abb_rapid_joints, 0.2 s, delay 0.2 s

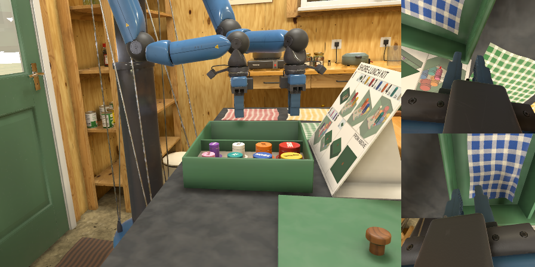R joints -32 10 87 0 -96 -9, 438 3 117, 0 1 -100, 65 -76 0, 22. L joints -11 24 65 0 -90 -128, 572 121 116, -1 0 -100, -65 76 1, 22. Torso joints 831. Base. Camera 1105 -867 357, -67 69 -27, 72 69 -5
T_ROB_R: MoveAbsJ [-31.6,9.6,86.6,0.1,-96.0,-9.2], vmax, fine, tool0;
T_ROB_R: g_MoveTo 22.2;
T_ROB_L: MoveAbsJ [-10.9,24.3,65.4,0.0,-90.0,-128.3], vmax, fine, tool0;
T_ROB_L: g_MoveTo 22.1;
Set_torso [831.3];
Set_base [0.0,0.0,0.0];

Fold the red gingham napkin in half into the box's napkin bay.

T_ROB_R: MoveAbsJ [-31.6,9.5,86.9,0.1,-96.0,-9.2], vmax, fine, tool0;
T_ROB_L: MoveAbsJ [-10.9,24.1,65.8,0.0,-90.1,-128.2], vmax, fine, tool0;
Set_base [-55.6,53.4,12.9];
